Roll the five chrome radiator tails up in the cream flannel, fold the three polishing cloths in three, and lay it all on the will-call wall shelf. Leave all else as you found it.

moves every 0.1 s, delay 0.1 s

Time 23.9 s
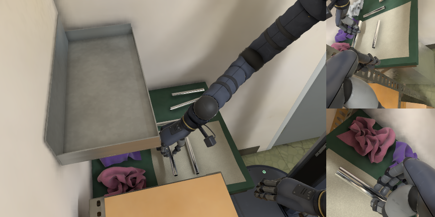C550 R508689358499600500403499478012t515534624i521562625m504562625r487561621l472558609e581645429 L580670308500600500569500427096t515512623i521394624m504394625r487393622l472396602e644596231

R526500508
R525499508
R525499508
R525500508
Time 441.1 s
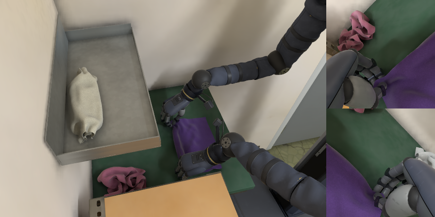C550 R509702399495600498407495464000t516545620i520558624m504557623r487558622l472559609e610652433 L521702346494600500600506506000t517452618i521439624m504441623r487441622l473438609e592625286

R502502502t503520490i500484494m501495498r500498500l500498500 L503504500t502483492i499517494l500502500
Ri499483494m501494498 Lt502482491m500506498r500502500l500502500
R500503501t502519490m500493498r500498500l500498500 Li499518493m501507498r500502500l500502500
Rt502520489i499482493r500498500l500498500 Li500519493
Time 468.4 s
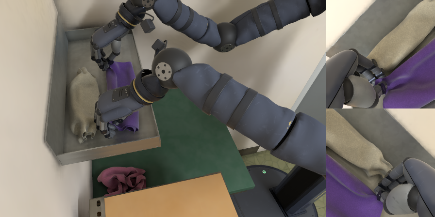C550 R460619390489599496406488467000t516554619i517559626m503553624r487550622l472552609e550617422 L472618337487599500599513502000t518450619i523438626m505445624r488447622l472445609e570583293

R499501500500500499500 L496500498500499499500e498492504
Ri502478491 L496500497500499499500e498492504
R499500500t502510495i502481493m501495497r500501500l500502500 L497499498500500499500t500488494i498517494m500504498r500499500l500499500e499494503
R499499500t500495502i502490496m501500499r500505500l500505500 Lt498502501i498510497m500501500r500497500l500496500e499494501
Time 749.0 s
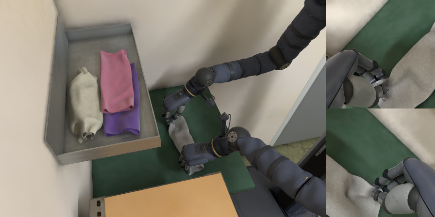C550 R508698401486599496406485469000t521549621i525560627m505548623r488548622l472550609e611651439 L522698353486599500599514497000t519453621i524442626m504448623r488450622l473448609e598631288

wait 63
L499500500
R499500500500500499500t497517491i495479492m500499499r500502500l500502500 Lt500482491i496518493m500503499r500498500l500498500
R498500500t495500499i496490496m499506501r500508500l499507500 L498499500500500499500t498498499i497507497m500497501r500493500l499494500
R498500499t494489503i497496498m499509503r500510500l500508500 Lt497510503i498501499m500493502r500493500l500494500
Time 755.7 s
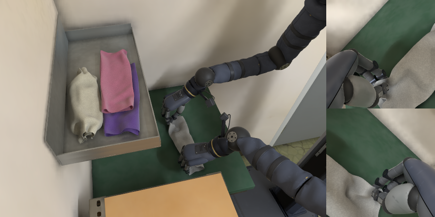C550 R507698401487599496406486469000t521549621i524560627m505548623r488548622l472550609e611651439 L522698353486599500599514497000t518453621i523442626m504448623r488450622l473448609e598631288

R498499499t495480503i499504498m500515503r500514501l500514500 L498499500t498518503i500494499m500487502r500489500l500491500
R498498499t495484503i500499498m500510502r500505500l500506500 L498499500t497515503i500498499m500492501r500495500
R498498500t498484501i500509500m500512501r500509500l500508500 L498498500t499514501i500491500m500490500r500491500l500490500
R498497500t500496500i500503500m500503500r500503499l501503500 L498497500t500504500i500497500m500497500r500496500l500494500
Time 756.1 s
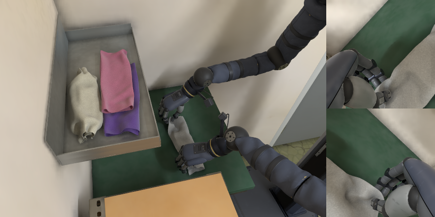C550 R506698401487599496406486469013t515533624i521561625m504561625r488562622l472563609e610651439 L521698353487599500599513497015t515468624i521438625m504438625r488440622l472439609e597631288

R499493499t501494500i500508500m500507500r500508500l501509500 L499493500t500506500i500493500m500493500r500491500l500491500
R500489499t501499500i500503500m500502500r500503500l501505500 L501489500t500502500i500497500m500498500r500496500l500496500
R504488500500500499500t500495500i500506500m500505500r500506500l500507500 L504488500t500505500i500495500m500495500r500494500l500494500
R508489501 L507489500500500499500t500503500l500497500
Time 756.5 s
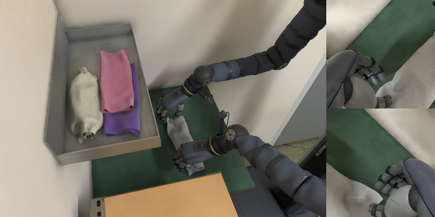C550 R506695400487599496406486469027t515526624i521568625m504568626r488568622l473570609e609651439 L521695353487599500599513497028t515475625i521432625m504431625r488432622l472429609e596630287

R512492502500500499500 L511492501e500497493
R515495503501500499500 L514494502500500499500i500499500
R518498503501500499500 L516498503
R518501503500500499500 L517502503500500498500
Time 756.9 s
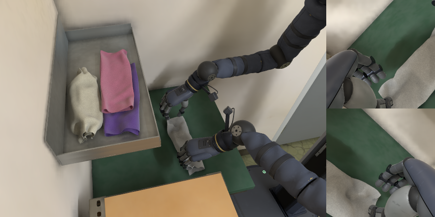C550 R511691401489599496406488469033t515523624i521571625m504571626r488572621l472574609e613650441 L525691353488599500599512497034t515477625i521429625m504429625r488428622l472427609e597629284

R517504502500500498500 L516504502
R514505502 L513505502500500499500
R509505501 L509506502
R506505501 L505505501
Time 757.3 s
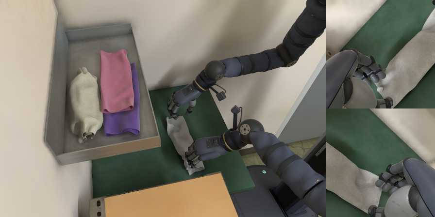C550 R518692402490599497406490469034t515523624i521571625m504571626r488572621l472574609e619650442 L532692355490599500599510497034t515478625i521429625m504428625r488428622l472427609e600631283

R502503500 L502503501
hold
R500501500
hold
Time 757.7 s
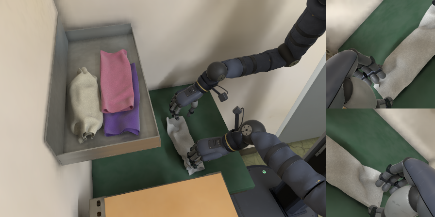C550 R520694402490599496406490469034t515523624i521571625m504571626r488572621l472574609e621650442 L533694355490599500599510497034t515478625i521429625m504428625r488428622l472427609e601632284

L500500500
R500502500 L500502500
R500504500 L500505499500500499500
R500507500501501499500 L500507499
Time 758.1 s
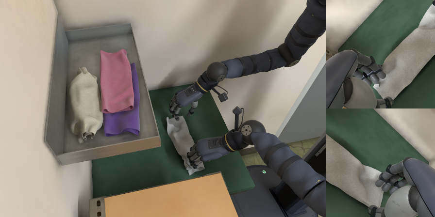C550 R520694403490599497406490469034t515523624i521571625m504571626r488572621l472574609e621650442 L533694355490599500599510497034t515478625i521429625m504428625r488428622l472427609e601632284

R499508500 L500508499500499499500
R499508499500501499500 L500509499
R499509499500501499500 L499508499500499499500
R499507500 L500507499e498499501
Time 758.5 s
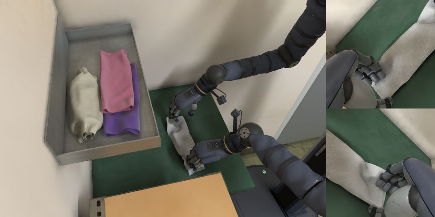C550 R519698403492600497405491470034t515523624i521571625m504571626r488572621l472574609e620650441 L533698355491600500600509498034t515478625i521429625m504428625r488428622l472427609e601633285

R499505500 L500506499
hold
hold
hold
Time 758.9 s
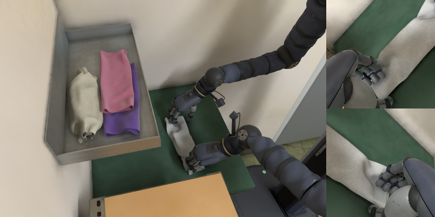C550 R519700402492600497405492470034t515523624i521571625m504571626r488572621l472574609e620651440 L533700354492600500600508499034t515478625i521429625m504428625r488428622l472427609e601633285

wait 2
R500501500 L500501500
L500502500
L500503500
R500500500 L500503500
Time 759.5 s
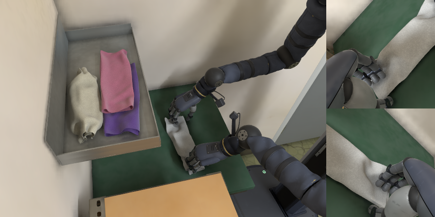C550 R519701402492600498405492470034t515523624i521571625m504571626r488572621l472574609e620651440 L533701354492600500600508499034t515478625i521429625m504428625r488428622l472427609e601633286

R500501500 L500503500
L500504500
R500501500 L500505500t501500500
R499502500
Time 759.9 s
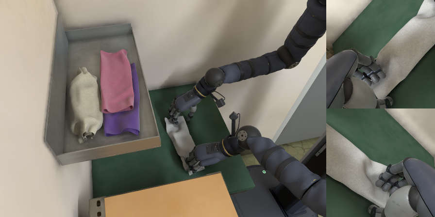C550 R519701402492600497405492470034t515523624i521571625m504571626r488572621l472574609e620651440 L533701354492600500600508498034t514478625i521429625m504428625r488428622l472427609e601633286

L500504499
R499501500 Lt502500500
hold
Lt502500500
hold
Rt501500500 Lt502500500
hold
R499501500t501503500m500499500r500494500l500494500 L499503500t501498500i500501500m500501500r500506500l500505500
R498502500500500499500t501509499i500497500m500498500 L499503500500500500500t501491498i500504499m500503499
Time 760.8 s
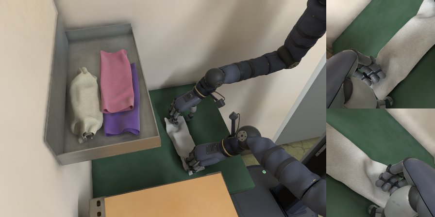C550 R519701402492600498405492470034t515522624i521571625m504571625r488572621l472574609e620651440 L533701354492600500600508498034t514478624i521429625m504429625r488428622l472427609e601633286

R497502499t501517496i500493498m500495498 L498503500t502482496i500509498m500505499
Rt502527492i500487497m500492498r500498500l500498500 L497503500t504471491i499514496m500507497l500502500
R497501499t502523492i499487497m500492498r500498500l500498500 L497501500500500499500t502478493m500507498r500501500l500502500
R498500499501500499500t503522491i499487497m500492498r500497500l500497500 L498501500t502480492i500512497m500508499r500503500l500503500
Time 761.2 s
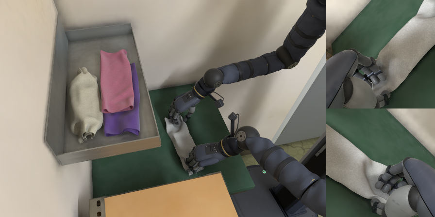C550 R518702402493600498405493470012t516538621i521564623m504566624r488566621l472568609e619651440 L532702354493600500600507498012t516462620i521437623m504433624r488434622l472431609e601633286

R499501499t502515493i499489497m500493498r500496500l500496500 L498501499i500511497m500507499r500504500l501504500
R498502500t502512494i500488496m500493498r500496500l500496500 L498502499t501486494i500512497m500507499r500504500l501505500
R497502500t502514493i500486495m501492498r500496500l500496500 L498503499t501485493i499514495m500507498r500504500l500505500
Rm501492498l500497500 L498503500i499515495r500504500l500504500
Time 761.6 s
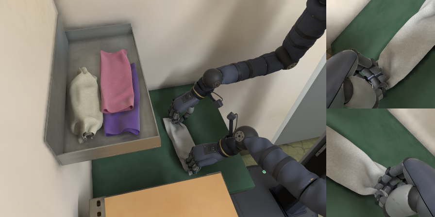C550 R518701402494600498405493470000t517548618i520561624m504562624r488562622l472564609e618651439 L532702354493600500600507498000t518454619i521440624m504440623r488438622l473436609e600633287

R498503500t502515493i499485495r500498500l500497500 L498503500500499499500t501483492i499516495m500506499r500504500l500503500
R498503499500500499500t502516492i499484495m500491497r500498500 L498503499l500502500
R498503499 L497504499500500499500t502482491i500516494m501505499r500503500l500502500
R498503500t502517492i500483494m500491497r500498500l500498500 L497504499t502481490i500517493m501506498l500503500
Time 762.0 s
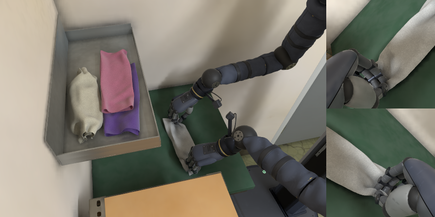C550 R517701402494600498405494470000t517548619i520561624m504561624r488559622l472560609e617651439 L531702355494600500600506499000t517454619i520441624m504443623r488443622l472440609e600633288

R498503500r500498500 L497504499t502480490r500502500
Rt502518491i500482494m501491497 Li499518493
Rt502518490i499482493m501490496r500498500l500499500 L499503499m500506498r500501500l500501500
R499503500500500499500t502519490i498481493l500499500 Lr500501500
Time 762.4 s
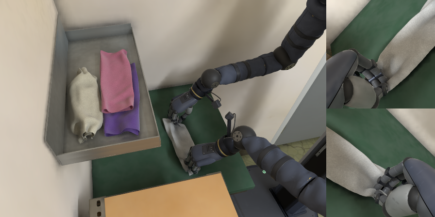C550 R516701401494600498405494470000t517548619i522561625m504560625r488556622l472558609e616651439 L530702355494600501600506499000t517454620i520440625m505444623r488445622l472443609e599633288

Lt502479490i500519493l500501500
Rl500499500 Lt502479489m500506498r500501500l500501500
Rm500490496r500499500 Lr500502500l500501500
Lt502478488i500520492m500507497l500502500
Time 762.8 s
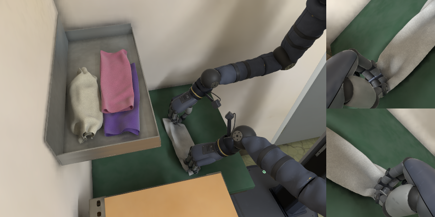C550 R516701401494600498405494470000t517548619i520561625m504559625r488555622l472557609e616651439 L530701355494600501600506498000t517454620i520441625m504444624r488446622l472444609e599633288

Lm501507497
Ri500480492l500499500 Lr500501500
Rt503520489 Lt501477488i497520492r500501500
Lm500506498
hold
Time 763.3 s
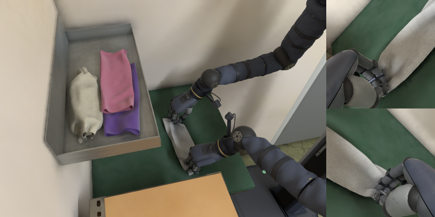C550 R516701401494600498405494470000t516548620i519561625m503559625r488554622l472556609e616651439 L530701354494600501600506499000t519454621i523441626m505446623r488448622l472446609e599633287

L499504500i497521491m500507497r500501500l500501500
Lt501476487
hold
hold
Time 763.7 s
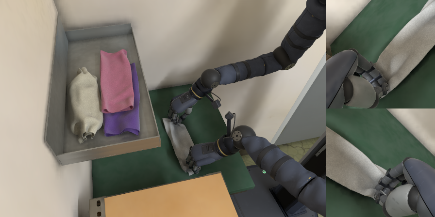C550 R516701401494600498405494470000t516548620i518561625m503559625r488554622l472556609e616651439 L530701355494600501600506498000t518453621i516441625m504447624r488449622l472447609e599633288

hold
Li504521492
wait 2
Li499522491m500506498r500501500l500501500
Lt501483491
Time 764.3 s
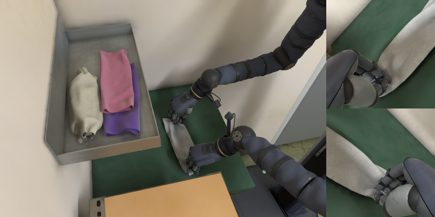C550 R516701401494600498405494470000t516548620i518561625m503559625r488554622l472556609e616651439 L530701354494600500600506499000t518446618i523443626m504451622r488449622l472447609e599633288

Lr500502500l500502500
Lt504483490i502522491
Lt504482490m501503499
R499504501
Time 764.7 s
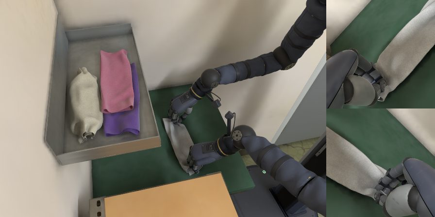C550 R516701401494600498405494470000t516548620i518561625m503559625r488554622l472556609e616651439 L530701355494600500600506499000t516447619i519442626m504452622r488451622l472449609e599633288

Lr500501500
Ll501501500
Lm500504498
hold
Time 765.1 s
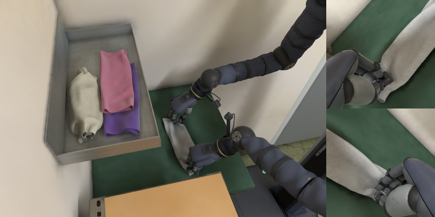C550 R516701401494600498405494470000t516548620i518561625m503559625r488554622l472556609e616651439 L530702354494600500600506499000t516444618i525448625m505452623r488452622l472449609e599633288

hold
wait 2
L500500500i495514493
L501500500499500499500t502493495i495510495m500501499r500498500l499498500
L501498500t501509503i497501499m500494501r500493500l500495500
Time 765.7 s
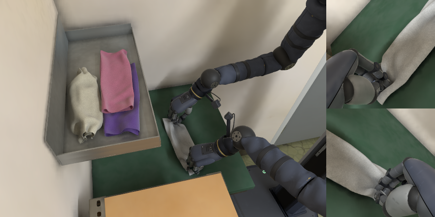C550 R516701401494600498405494470000t516548620i518561625m503558625r488554622l472556609e616651439 L530702354494600500600506499000t515443617i523450624m504452623r488452622l473450609e599633288

L500496501t501520507i500494501m500492502r500490501l499492500
L499493500t501526507i500489501m500488502r500486501l500490500
L499492500500500501500t501522508i500493501m500491503r500494500l500494500
L500492500t501529508i500488501m500488503r500492499l500489500
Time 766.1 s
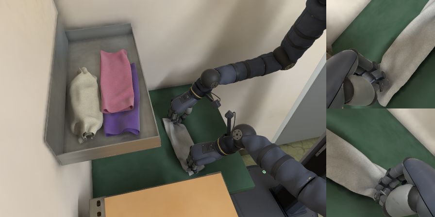C550 R516701401494600498405494470000t516548620i518561625m503558625r488554622l472556609e616651439 L530700354495600500600505499000t514444616i522446624m504450622r488442623l472442609e599632287

L502494500500500501500t501525509i500492502r500498499l500495500
L504496500t501531508i501486502m500484503r500492500l500491500
L506499500500500501500t500515504i499497501m500493502r500499500l500499500
L506501501t500511501i499492500m500491501r500493500l500493500
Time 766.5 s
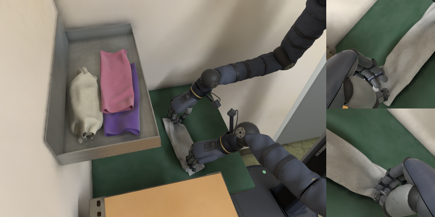C550 R516701401494600498405494470000t516548620i518561625m503558625r488554622l472556609e616651439 L531697354493600500600507499015t515467624i522437625m504438625r488435622l472433609e600632286

L506502500
L504501500
hold
hold
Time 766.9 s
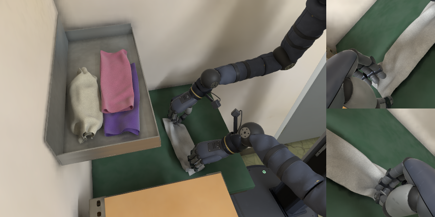C550 R516701401494600498405494470000t516548620i518561625m503558625r488554622l472556609e616651439 L534697354492600500600508499033t515477625i521429625m504429626r488429622l472427609e601633285

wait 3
L498501501
hold
hold
L499500500
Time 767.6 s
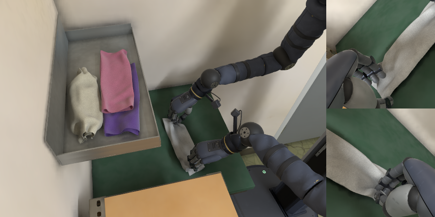C550 R516701401494600498405494470000t516548620i518561625m503558625r488554622l472556609e616651439 L534697354492600500600508499034t515477625i521429625m504429626r488428622l472427609e601633285

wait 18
L499502501
L498505502500501500500
L498507502500502500500
L498507502500502500500
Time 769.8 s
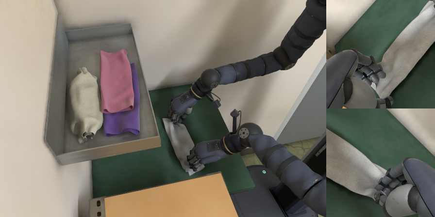C550 R516701401494600498405494470000t516548620i518561625m503558625r488554622l472556609e616651439 L533698355492600500600508498034t515477625i521429625m504429626r488428622l472427609e601633285

L499506502
L499505502500501501500
hold
hold
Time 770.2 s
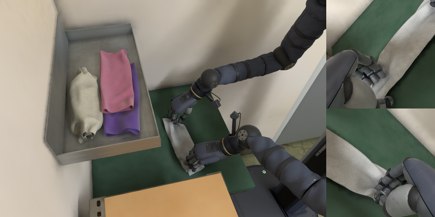C550 R516701401494600498405494470000t516548620i518561625m503558625r488554622l472556609e616651439 L533701355491600500600509496034t515477625i521429625m504429626r488428622l472427609e601634286

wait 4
L499501500
L499502500
L499503501
L499504501
